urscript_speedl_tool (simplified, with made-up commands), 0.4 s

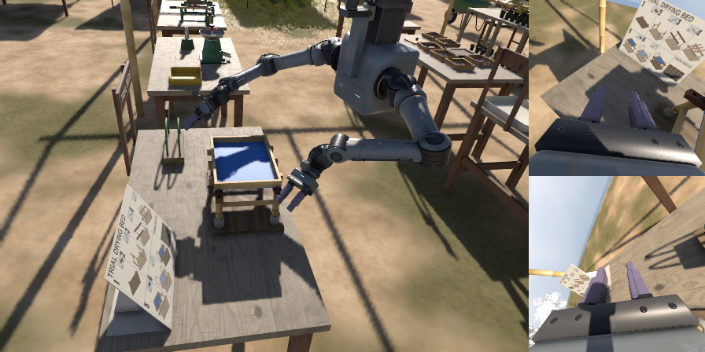R -298 797 1482, -69 48 -55, -10 68 73, 36. L 121 808 985, -59 59 -55, -68 0 74, 42. Base. Camera 1079, 4 58 82, 100 -6 0

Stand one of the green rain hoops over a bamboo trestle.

right: speedl(in_tool([0.066, 0.147, -0.050, -0.20, 0.25, 0.64]), a=5)
right: rq_move(157)
left: speedl(in_tool([0.000, 0.000, 0.000, 0.00, 0.00, 0.00]), a=5)
left: rq_move(140)
set_base([0.000, 0.000, 0.000])
